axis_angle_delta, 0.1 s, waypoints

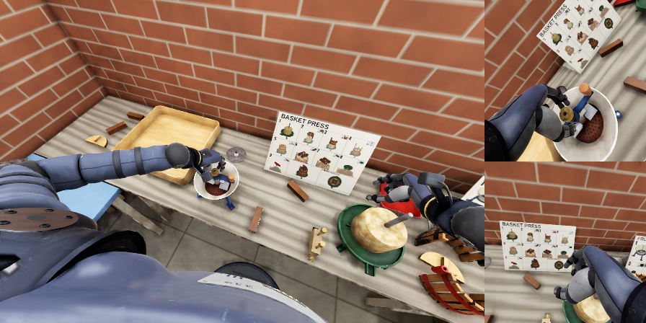R 449 -269 1100, 19 47 -87, 93 -37 0, 27, tips 15 18 125, 15 76 125, 6 44 74, -10 40 66, -21 39 60. L 448 235 955, -1 1 -100, -90 43 2, 39, tips 15 -20 125, 24 -74 126, 6 -74 125, -10 -40 64, -22 -40 57. Base. Head 17 55. Camera 119 22 1568, 55 17 -82, 29 -96 0

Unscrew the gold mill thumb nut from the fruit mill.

right position: 0.0 -0.1 0.0; rotation: 0.66 -0.03 -0.75 0.6; gripper: 2.7; thumb: 0.0 0.0 0.0; index: 0.0 0.0 0.0; middle: 0.0 0.0 0.1; ring: 0.0 0.0 -0.1; little: 0.0 -0.1 -0.1
left position: 0.2 0.0 0.1; rotation: -0.08 -0.01 -1.00 10.0; gripper: 3.9; thumb: 0.0 0.0 0.0; index: 0.0 -0.1 0.0; middle: 0.0 0.0 0.0; ring: 0.0 0.0 0.1; little: 0.0 0.0 0.1
base: 0.0 0.0 0.0
